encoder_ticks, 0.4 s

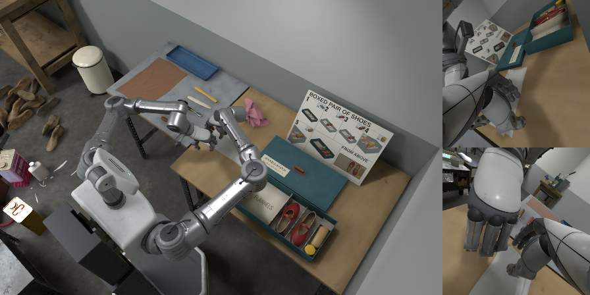R joints 86 28 -75 79 115 -58 -38, 635 97 84, -6 -1 -100, -17 99 0, 42, tips 14 21 134, 25 79 135, 7 80 135, -11 81 131. L joints 57 53 -48 114 -115 68 -162, 544 81 85, 4 4 -100, -67 74 0, 43, tips 14 -21 134, 25 -80 135, 7 -80 135, -11 -80 131. Torso joints 630. Base. Camera -41 -639 1493, 38 39 -84, 67 -74 -4
3024,2362,1193,2948,3351,1389,1612,42,14,21,134,25,79,135,7,80,135,-11,81,131,2702,2649,1498,3341,743,2826,210,43,14,-21,134,25,-80,135,7,-80,135,-11,-80,131,630,0,0,2048

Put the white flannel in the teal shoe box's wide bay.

3027,2368,1191,2961,3348,1394,1619,41,14,22,134,25,80,135,7,80,135,-11,81,131,2703,2650,1499,3349,741,2830,217,43,14,-21,134,25,-80,135,7,-80,135,-11,-80,131,630,65,26,1957
